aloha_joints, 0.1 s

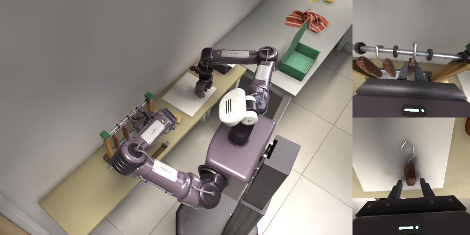R joints 119 83 -130 107 -79 0 -64, 388 -436 835, 0 0 -100, -7 -100 0, 49. L joints 122 17 -115 119 -63 -35 1, 538 4 1001, 80 -13 -58, -16 -99 0, 16. Torso joints 664. Base. Camera -26 623 2230, 27 -49 -83, -86 -51 2
[2.134, 0.299, -2.014, 2.077, -1.094, -0.608, 0.019, 0.15, 2.073, 1.457, -2.261, 1.864, -1.373, -0.003, -1.109, 0.44, 0.664, 0.000, 0.000, 0.000]

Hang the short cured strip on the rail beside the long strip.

[2.112, 0.294, -2.034, 2.062, -1.068, -0.632, 0.002, 0.13, 2.005, 1.455, -2.234, 1.857, -1.336, -0.018, -1.112, 0.42, 0.664, 0.000, 0.000, 0.000]
